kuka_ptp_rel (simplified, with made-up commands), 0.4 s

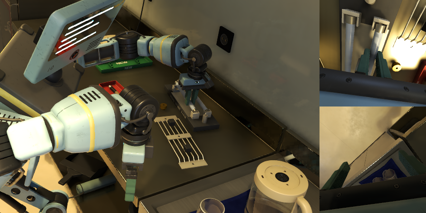R joints 24 129 34 110 131 -91 36, 424 -338 211, 0 0 -100, 0 100 0, 110. L joints 133 37 -86 71 -90 102 -38, 636 300 60, -2 6 -100, -95 -33 0, 15. Torso joints 247. Base. Camera 415 -1079 881, 6 85 -53, 99 -1 11

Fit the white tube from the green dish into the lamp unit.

L: PTP_REL {A1 -1.24, A2 1.60, A3 0.98, A4 1.51, A5 0.65, A6 -2.27, A7 0.16}
L: GRIP(12.2)
